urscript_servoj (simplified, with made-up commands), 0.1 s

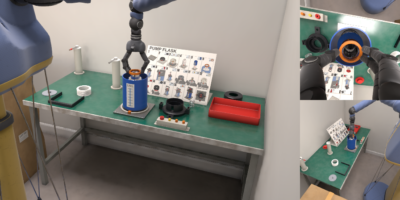R joints 93 53 -112 111 -71 -4 51, 674 -344 263, -1 1 -100, -9 100 1, 63, tips 0 -42 177, 15 43 178, -15 43 178. Torso joints 872. Base. Camera -838 -968 846, 85 30 -43, 34 -94 2
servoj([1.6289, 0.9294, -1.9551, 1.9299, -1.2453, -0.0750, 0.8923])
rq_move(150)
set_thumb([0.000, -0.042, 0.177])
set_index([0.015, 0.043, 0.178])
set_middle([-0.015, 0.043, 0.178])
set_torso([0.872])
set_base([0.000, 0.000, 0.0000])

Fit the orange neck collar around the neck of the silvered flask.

servoj([1.6085, 0.9253, -1.9575, 1.9200, -1.2303, -0.0897, 0.8859])
rq_move(175)
set_thumb([0.000, -0.030, 0.175])
set_index([0.015, 0.032, 0.177])
set_middle([-0.015, 0.034, 0.177])
set_base([0.000, 0.000, 0.0002])
